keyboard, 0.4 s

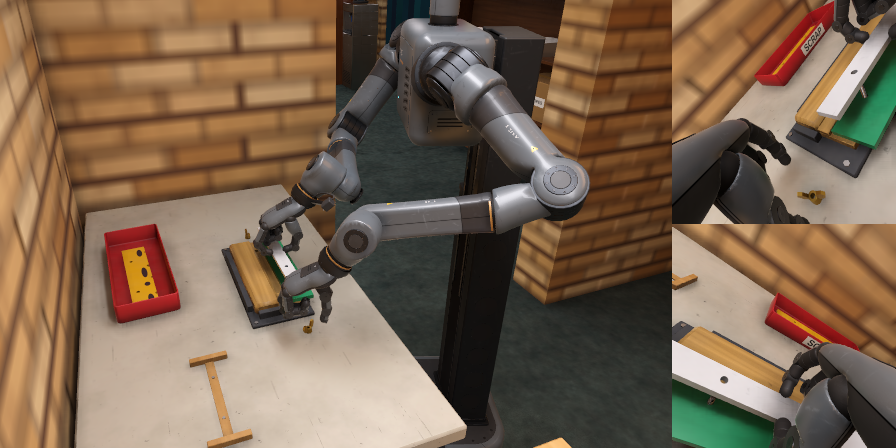R -133 630 1063, -5 100 -4, -98 -6 -18, 12, tips 17 27 108, 26 65 109, 6 45 63, -14 43 56. L -60 646 849, 0 100 0, 100 0 -4, 38, tips 17 -9 124, 27 -84 125, 6 -44 75, -13 -41 67. Base. Camera 696, 0 46 89, 100 0 0

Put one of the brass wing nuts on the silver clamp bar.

R> d1 f14 w1 x12
